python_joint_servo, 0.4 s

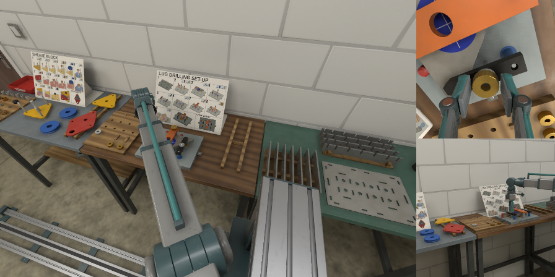R joints 51 93 87 87 0 -94 150, 450 -489 95, 0 0 -100, 35 94 0, 36. Torso joints 674. Base. Camera -21 93 786, 20 -67 -72, -96 -29 0
arm.servo_j([0.886, 1.631, 0.087, 0.087, 0.002, -1.633, 2.612])
arm.gripper.move(0.036)
torso.move(0.674)
base.move(0.000, 0.000, 0.000)

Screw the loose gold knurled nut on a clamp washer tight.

arm.servo_j([0.885, 1.631, 0.087, 0.087, -0.001, -1.633, 1.592])
